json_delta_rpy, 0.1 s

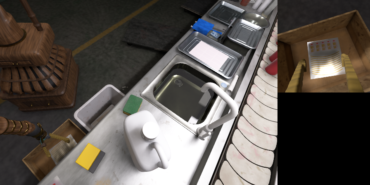R 686 205 157, 24 17 -96, 57 -82 -1, 140. Camera 939 731 1409, -50 14 -86, 13 99 8

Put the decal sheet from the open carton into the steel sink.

{"arm": {"position": {"x": -0.2, "y": -0.5, "z": -2.6}}}
